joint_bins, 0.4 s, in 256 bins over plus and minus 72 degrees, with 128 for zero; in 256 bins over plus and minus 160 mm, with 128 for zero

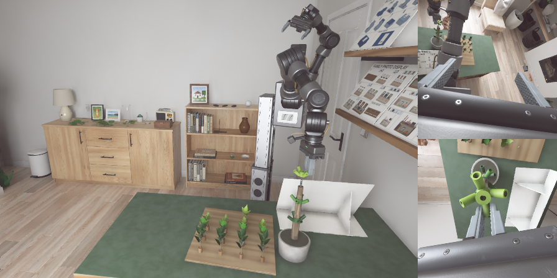R joints 0 127 -56 98 -32 31 62, 220 -732 1197, 0 1 -100, -54 84 1, 12. L joints 154 -6 -38 77 -58 44 159, 30 -175 1772, -32 -74 -59, -93 13 35, 110. Torso joints 932. Base. Camera 248 -1785 1627, -39 87 -29, 91 41 1

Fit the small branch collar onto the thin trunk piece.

128 128 128 128 128 128 128 0 128 128 128 128 128 128 128 255 128 128 128 128
